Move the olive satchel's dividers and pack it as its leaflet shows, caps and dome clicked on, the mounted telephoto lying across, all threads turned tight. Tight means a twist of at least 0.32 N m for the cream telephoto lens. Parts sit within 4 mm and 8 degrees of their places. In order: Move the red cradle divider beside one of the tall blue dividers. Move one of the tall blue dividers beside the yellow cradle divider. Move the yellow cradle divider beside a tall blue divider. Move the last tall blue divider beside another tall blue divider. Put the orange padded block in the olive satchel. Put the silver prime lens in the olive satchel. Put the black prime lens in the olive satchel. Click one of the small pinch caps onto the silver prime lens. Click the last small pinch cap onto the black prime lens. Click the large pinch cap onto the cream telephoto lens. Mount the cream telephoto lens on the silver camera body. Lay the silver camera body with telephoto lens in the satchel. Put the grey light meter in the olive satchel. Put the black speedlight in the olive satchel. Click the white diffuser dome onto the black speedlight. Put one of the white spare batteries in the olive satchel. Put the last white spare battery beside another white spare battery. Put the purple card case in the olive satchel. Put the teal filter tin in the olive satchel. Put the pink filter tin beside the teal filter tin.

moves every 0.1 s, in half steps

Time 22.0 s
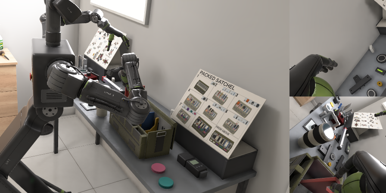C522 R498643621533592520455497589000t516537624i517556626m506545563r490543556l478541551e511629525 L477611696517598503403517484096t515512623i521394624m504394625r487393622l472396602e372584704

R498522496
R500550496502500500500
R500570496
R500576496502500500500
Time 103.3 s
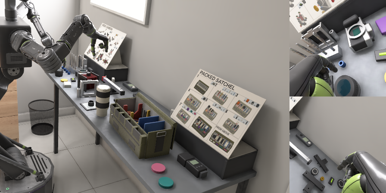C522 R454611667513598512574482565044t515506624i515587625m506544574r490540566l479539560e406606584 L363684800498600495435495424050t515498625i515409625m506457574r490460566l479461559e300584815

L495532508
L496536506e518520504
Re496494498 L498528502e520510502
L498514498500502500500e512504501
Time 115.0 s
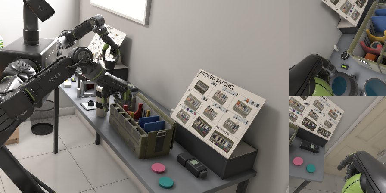C522 R493612491517598504596482520044t515506624i515587625m506544574r490540566l479539560e410605443 L469622666494600498401495509036t515488624i515419626m506455562r490458556l478458551e397611710

Le516520497
Le520522496
L509504487500494500500e522508498
L520512474500486500500e537502495
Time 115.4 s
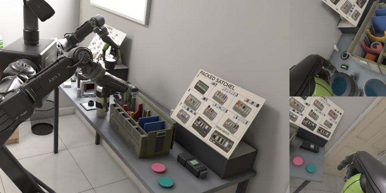C522 R493612491517598504596483520044t515506624i515587625m506544574r490540566l479539560e410606443 L470622665495600498400495507036t515488624i515419626m506455562r490458556l478458551e401615709

L532516459500480500500e567522488
L545522440500474500500e603528473
L556526427500468500500e618516460
L561528421502466500500e614502456
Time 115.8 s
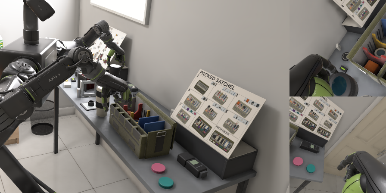C522 R493612492517598504596482520044t515506624i515587625m506544574r490540566l479539560e410605443 L478626654495600497400495492036t515488624i515419626m506455562r490458556l478458551e421619704

L561528419502466500500e611490445
L559528419502466500500e601480442
L559530419500464500500e591470440
L559528421500464500500e586464431
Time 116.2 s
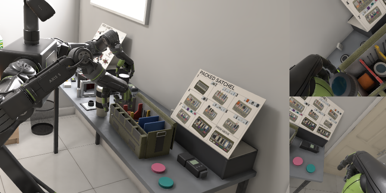C522 R493612491517598504596483520044t515506624i515587625m506544574r490540566l479539560e410605443 L493633634495600497407494464036t515488624i515419626m506455562r490458556l478458551e443615692

L559528421500466498500e578464428
L559528421500466498500e573458420
Re500500502 L559528421500464500500e568454411
L559526419500464500500e560452405
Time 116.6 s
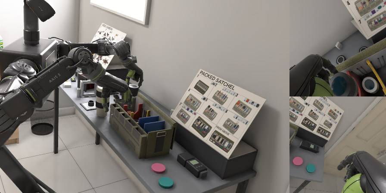C522 R493612491517598504596482520044t515506624i515587625m506544574r490540566l479539560e410605443 L507640617496600497420494441036t515488624i515419626m506455562r490458556l478458551e459606674

L559530421500466500500e553454396
L559528421500466498500e544454389
L556524427500466498500e534460386
L550520434500470498500e525480390
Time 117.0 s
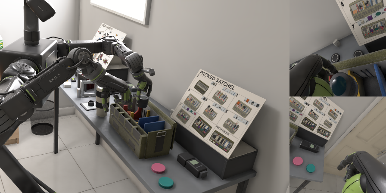C522 R493612491517598504596483520044t515506624i515587625m506544574r490540566l479539560e410606443 L520647600497600497437495422036t515488624i515419626m506455562r490458556l478458551e469596651

L536514453498478500500
L514508479498490500500
L500500498
hold
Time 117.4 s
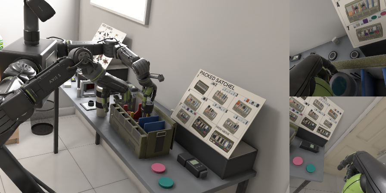C522 R493612491517598504596483520044t515506624i515587625m506544574r490540566l479539560e410606443 L525649593497600496446496416036t515488624i515419626m506455562r490458556l478458551e471596640

hold
L494504503498502498500
L490512505
L487514509500502496500
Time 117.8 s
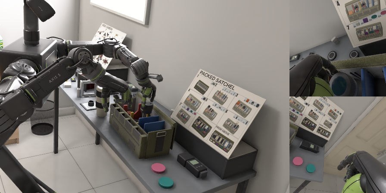C522 R493612491517598504596482520044t515506624i515587625m506544574r490540566l479539560e410606443 L524650593498600496445495417036t515488624i515419626m506455562r490458556l478458551e471597642

L489516509500502496500
L491532507t500479497i502522496r500499500
L496552504
L498572502
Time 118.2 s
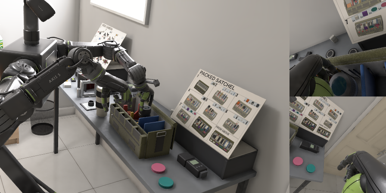C522 R493612491517598504596482520044t515506624i515587625m506544574r490540566l479539560e410606443 L523658594500600496444496417036t515488624i515419625m506455562r490457556l478458551e471602644

L498584502e503542490
L498588502e501544490
L498584502e499546490
L496574504e499540490
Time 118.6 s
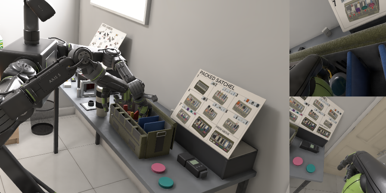C522 R493612491517598504596483520044t515506624i515587625m506544574r490540566l479539560e410605443 L523677594499600495444496417036t515488624i515419625m506455562r490457556l478458551e471612642

L496558504
L498540502
L498524500
hold
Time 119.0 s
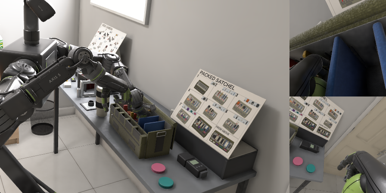C522 R493612491517598504596483520044t515506624i515587625m506544574r490540566l479539560e410606443 L523687594500600495444496417036t515488624i515419625m506455562r490457556l478458551e471617640

L498500502
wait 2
L498498504t501489499i501511499
Lt500501500i500501500
Lt500502500i500498500
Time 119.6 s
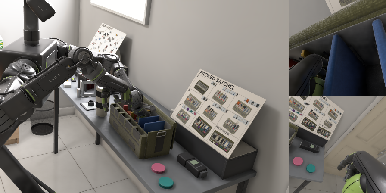C522 R493612491517598504596482520044t515506624i515587625m506544574r490540566l479539560e410606443 L523688594500600495444496417038t515490624i515419625m506455562r490457556l478458551e471617640

Lt500504500i500496500
Lt500504500i500494500m500501503r500501502l500501501
Lt500504500m500501507r500502504l501503503
Lt500501500m500502507r500501503l500501504
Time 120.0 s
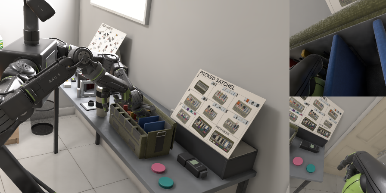C522 R493612491517598504596482520044t515506624i515587625m506544574r490540566l479539560e410606443 L523688594500600495444496417045t515494624i515413626m506457567r490459559l478460553e471617641

Lm500500506r500501506l500501503
L498488500m500500505r500501505l500499504
L498470500m500499504r500501505l501501504
L498448502l501501504
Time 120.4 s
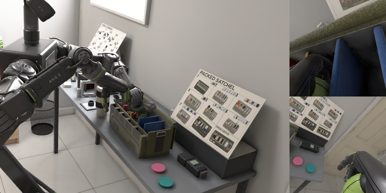C522 R493612491517598504596483520044t515506624i515587625m506544574r490540566l479539560e410606443 L523684594500600495444496417044t515494624i515412625m506457573r490460565l479461558e471616641

L498432502r500500502
L500418502e504454502
L498410502e501448506
L498406502e500450504
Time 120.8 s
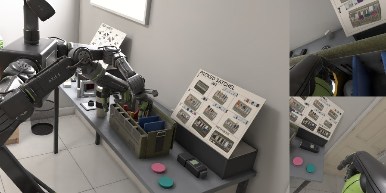C522 R493612491517598504596482520044t515506624i515587625m506544574r490540566l479539560e409605443 L523666594500600495444496417044t515494624i515412625m506456574r490460566l479461559e471607643

L498406502e498454504
L498410502e498456498
L498418502e496456498
L498440502
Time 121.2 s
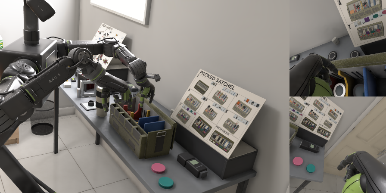C522 R493612491517598504596482520044t515506624i515587625m506544574r490540566l479539560e410606443 L523648594500600496444497417044t515494624i515412625m506456574r490460566l479461559e471597644

L498470502
hold
hold
L494500528500498500500t500502500i500498500
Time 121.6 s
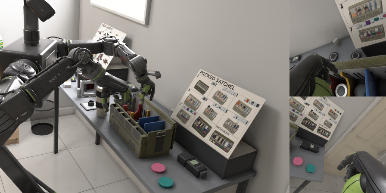C522 R493612491517598504596483520044t515506624i515587625m506544574r490540566l479539560e410606443 L523647595500600496444496417044t515494624i515412625m506456574r490460566l479461559e470595644

L487502555500496500500e488482543
L483504581500492500500i500499500e483478559
L480504593500490502500e478492570
L477506602502490502500e473502576
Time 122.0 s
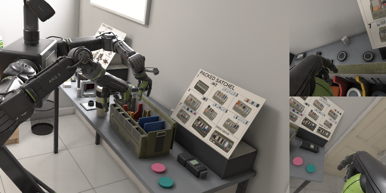C522 R493612491517598504596482520044t515506624i515587625m506544574r490540566l479539560e410606443 L520648612499600496449496414047t515495624i515411626m506456574r490460566l479461559e467592656

L477508604502490502500e467502578
L477508604502490502500
L477506604502490502500
L477508604502490502500
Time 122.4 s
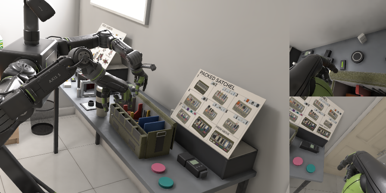C522 R493612491517598504596482520044t515506624i515587625m506544574r490540566l479539560e410606443 L515650635498600497456497410047t515495624i515411625m506456574r490460566l479461559e459593673

L477508604502488502500
L477508604502488502500e451502560
L477506604502490502500e449502556
L477506606502490500500e447504552
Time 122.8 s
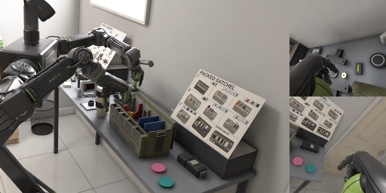C522 R493612491517598504596482520044t515506624i515587625m506544574r490540566l479539560e410605443 L511652657497600498463497407047t515495624i515411625m506456574r490460566l479461559e448595687

L477508606502490500500
L475506604502490502500
L477506604502488502500
L477508604502488500500
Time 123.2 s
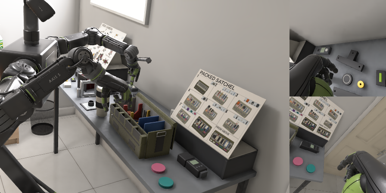C522 R493612491517598504596482520044t515506624i515587625m506544574r490540566l479539560e410606443 L507654680496600499471498404047t515495624i515411625m506456574r490460566l479461559e436597697

L477510602502490500500e451506530
L478522596502490502500e458512525
L480538589502490502500
L485566559502494500500
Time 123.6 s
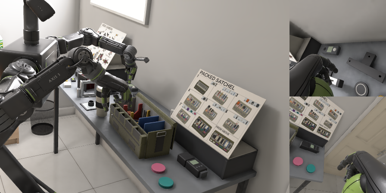C522 R493612491517598504596482520044t515506624i515587625m506544574r490540566l479539560e410606443 L503661700495600499478498403047t515495624i515411625m506456574r490460566l479461559e427600702

L492588527
L495600508502498500500
L498600500
L498590498502500498500
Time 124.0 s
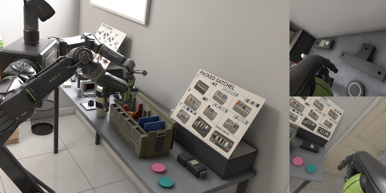C522 R493612491517598504596483520044t515506624i515587625m506544574r490540566l479539560e410606443 L502682702494600499479498402047t515495624i515411625m506456574r490460566l479461559e429607701

L498576500e519522490
L498542500
L498510500
hold
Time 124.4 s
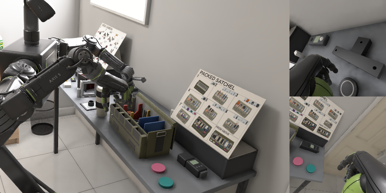C522 R493612491517598504596482520044t515506624i515587625m506544574r490540566l479539560e410606443 L502691702495600500478499402047t515495624i515411625m506456574r490460566l479461559e431610700

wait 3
L498498498
hold
L500498498
hold
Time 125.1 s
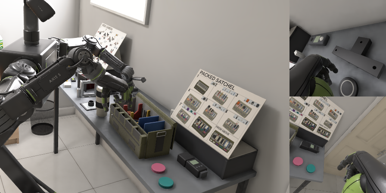C522 R493612491517598504596483520044t515506624i515587625m506544574r490540566l479539560e410606443 L502690701495600500478499402047t515495624i515411625m506456574r490460566l479461559e431610700

hold
hold
L494520501
L490542503502500500500
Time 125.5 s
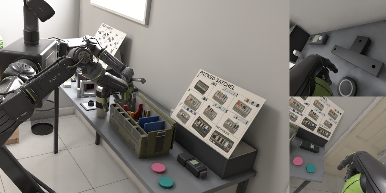C522 R493612491517598504596482520044t515506624i515587625m506544574r490540566l479539560e410606443 L502694701495600500478499402047t515495624i515411625m506456574r490460566l479461559e431611700

L492544503
L498530502
L500516500
L498504500
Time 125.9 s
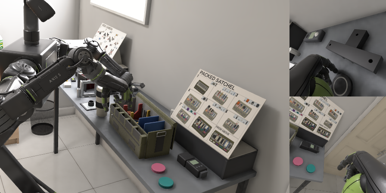C522 R493612491517598504596483520044t515506624i515587625m506544574r490540566l479539560e410606443 L502700702495600501478500402047t515495624i515411625m506456574r490460566l479461559e433614699

hold
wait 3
Lt500495500i500505500
hold
hold
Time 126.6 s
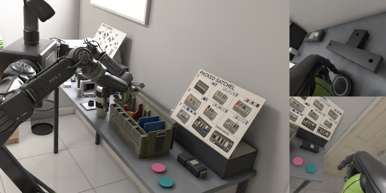C522 R493612491517598504596482520044t515506624i515587625m506544574r490540566l479539560e410606443 L501700702495600501478500402041t515491624i515413625m506456574r490460566l479461559e433614699

Lt500496500i500505500
Lt500496500i500505500
Lt500496500i500505500
Lt500497500i500505500
Lt500497500i500505500
Lt500497500i500505500
Lt500497500i500505500
Lt501500500i500501500
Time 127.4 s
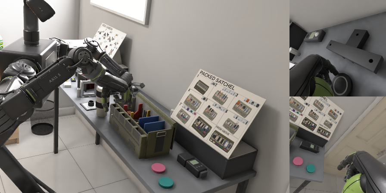C522 R493612491517598504596482520044t515506624i515587625m506544574r490540566l479539560e410606443 L501700702495600501478500402033t515486624i514419625m506456574r490460566l479461559e433614699

Lt501492499i501510499m500500499r500500499l500500499
Lt501483497i502518497m500500497r500500497l500500497
Lt501477496i503524496l501500497
Li503522496m500500497r500500497
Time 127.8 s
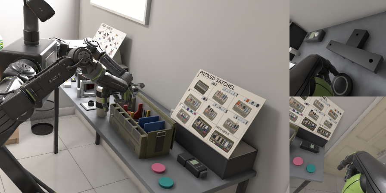C522 R493612491517598504596482520044t515506624i515587625m506544574r490540566l479539560e410606443 L501700702495600501478500402030t515484624i515421625m506456571r490460563l479461557e433614699

Lt501477495i503524495m500500497r500500497l501499497
Lm500500497
Lm500500497r500500497
Lm500500497r500500497l500500498
